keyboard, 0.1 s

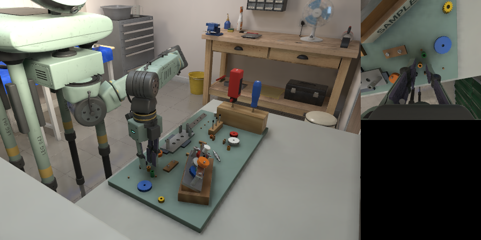R -94 478 629, 0 100 0, -72 0 -70, 23. Base. Camera 1384, 0 47 88, 100 -1 0

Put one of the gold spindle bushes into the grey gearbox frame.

> f2
